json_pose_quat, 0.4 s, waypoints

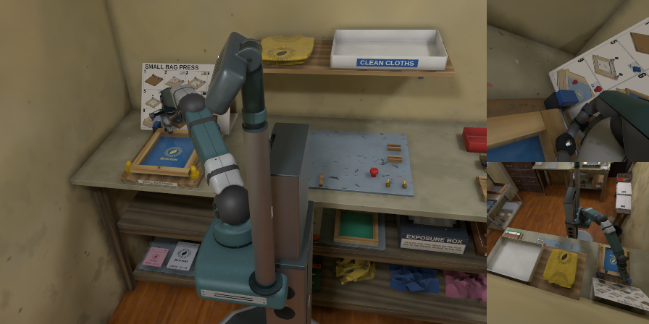R 507 -598 50, 0 0 -100, 58 -81 0, 11, tips 17 27 106, 18 62 108, 6 44 63. Base. Camera -236 923 1004, 22 -79 -57, -97 -22 -7
{"arm": {"position": [0.507, -0.598, 0.050], "rotation": [0.001, -0.952, -0.307, 0.001], "gripper": 0.011, "thumb": [0.017, 0.027, 0.106], "index": [0.018, 0.062, 0.108], "middle": [0.006, 0.044, 0.063]}, "base": [0.000, 0.000, 0.000]}

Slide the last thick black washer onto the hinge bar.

{"arm": {"position": [0.508, -0.598, 0.049], "thumb": [0.017, 0.026, 0.106], "index": [0.018, 0.063, 0.108], "middle": [0.006, 0.045, 0.063]}}
